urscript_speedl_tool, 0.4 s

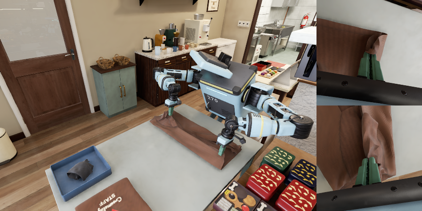R 96 740 1111, -10 99 -10, -74 -15 -66, 3. L 375 773 743, -12 99 -11, -75 -17 -64, 3. Base. Camera 1649, 0 51 86, 100 0 0

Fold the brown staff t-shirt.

speedl(in_tool([0.000, -0.122, 0.042, -0.03, -0.01, 0.01]), a=5) # right
rq_move(251) # right
speedl(in_tool([0.001, -0.068, 0.033, -0.13, 0.01, 0.00]), a=5) # left
rq_move(251) # left
set_base([0.000, 0.000, 0.000])
